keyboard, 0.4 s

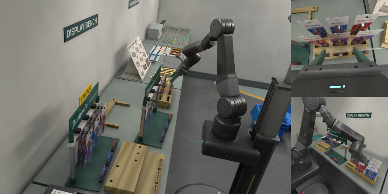R 268 707 1660, -56 82 11, 19 0 98, 91. Base. Camera 880, 5 47 88, 99 -10 0

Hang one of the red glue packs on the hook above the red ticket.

> x18
